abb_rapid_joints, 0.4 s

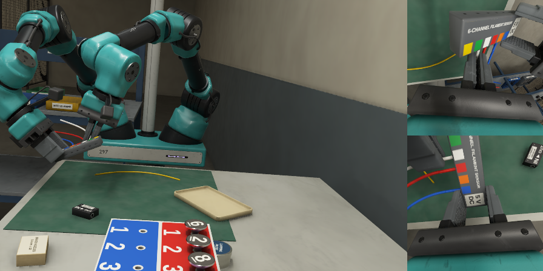R joints 2 54 58 28 71 -102, 765 -197 93, -1 72 -69, 100 0 -1, 34. L joints -29 60 62 -1 60 -150, 716 -132 120, -2 -32 -95, 1 -95 32, 3. Camera 1673 12 347, -97 13 -20, 11 99 10
T_ROB_R: MoveAbsJ [2.4,54.4,58.1,27.8,71.3,-101.8], vmax, fine, tool0;
T_ROB_R: g_MoveTo 34.3;
T_ROB_L: MoveAbsJ [-29.3,60.2,61.7,-0.7,59.7,-149.6], vmax, fine, tool0;
T_ROB_L: g_MoveTo 3.4;

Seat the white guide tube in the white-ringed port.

T_ROB_R: MoveAbsJ [2.3,54.4,58.1,27.8,71.5,-101.9], vmax, fine, tool0;
T_ROB_R: g_MoveTo 0.0;
T_ROB_L: MoveAbsJ [-29.6,59.3,63.8,-0.7,58.5,-149.3], vmax, fine, tool0;
T_ROB_L: g_MoveTo 0.1;
